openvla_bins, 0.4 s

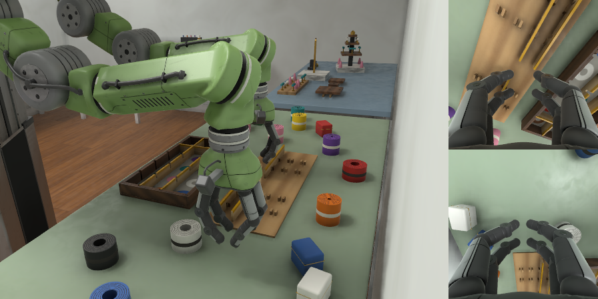R 12 132 620, 3 92 38, -91 -13 39, 10, tips 19 -13 146, 18 13 146, -18 13 146, -18 -14 146. L 75 15 938, 3 92 38, -100 6 -6, 32, tips 18 24 146, 18 -24 147, -18 -24 146, -18 24 146. Base. Camera 439, -3 -93 -38

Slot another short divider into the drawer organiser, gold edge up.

127 131 121 128 128 128 21 128 128 128 128 128 128 128 128 128 128 128 128 105 147 93 129 182 150 66 128 128 128 128 128 128 128 128 128 128 128 128 128 128 128
